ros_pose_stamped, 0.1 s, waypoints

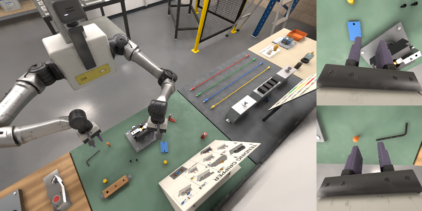R 442 -175 111, 31 4 -95, 16 -99 1, 34. L 620 97 143, 26 -26 -93, -71 -71 0, 32. Base. Camera 893 -89 868, -47 34 -81, 59 81 0
right_pose: {position: {x: 0.4424, y: -0.1746, z: 0.1109}, orientation: {x: -0.984, y: -0.081, z: -0.159, w: 0.007}}
right_gripper: {position: 0.0338}
left_pose: {position: {x: 0.6199, y: 0.0970, z: 0.1429}, orientation: {x: 0.907, y: -0.377, z: 0.173, w: 0.071}}
left_gripper: {position: 0.0318}
base: {forward: 0.0000, left: 0.0000, turn_left: 0.000}

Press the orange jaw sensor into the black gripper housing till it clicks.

right_pose: {position: {x: 0.4417, y: -0.1394, z: 0.0821}, orientation: {x: -0.981, y: -0.110, z: -0.156, w: 0.017}}
left_pose: {position: {x: 0.6670, y: 0.1930, z: 0.1314}, orientation: {x: 0.960, y: -0.201, z: 0.190, w: 0.040}}
base: {forward: 0.0000, left: -0.0002, turn_left: 0.000}
